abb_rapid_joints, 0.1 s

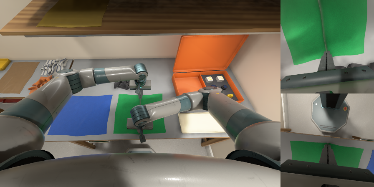R joints 50 16 -99 124 46 -96 110, 302 1 813, 0 0 -100, 1 100 0, 2. L joints 60 15 -89 90 60 -84 75, 545 -1 813, 0 0 -100, 2 100 0, 2. Torso joints 825. Base. Head 0 58. Camera 124 0 1535, 53 0 -85, 0 -100 0
T_ROB_R: MoveAbsJ [49.5,15.8,-99.5,123.6,46.3,-95.5,109.7], vmax, fine, tool0;
T_ROB_R: g_MoveTo 1.9;
T_ROB_L: MoveAbsJ [59.6,14.6,-88.6,89.5,60.5,-83.6,75.0], vmax, fine, tool0;
T_ROB_L: g_MoveTo 1.9;
Set_torso [825.1];
Set_base [0.0,0.0,0.0];
Set_head [0.0,58.1];

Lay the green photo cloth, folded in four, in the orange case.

T_ROB_R: MoveAbsJ [49.6,15.8,-99.3,124.0,46.5,-95.8,109.9], vmax, fine, tool0;
T_ROB_R: g_MoveTo 0.0;
T_ROB_L: MoveAbsJ [59.8,14.7,-88.4,89.9,60.7,-83.9,75.2], vmax, fine, tool0;
T_ROB_L: g_MoveTo 0.3;
Set_head [-0.2,58.0];
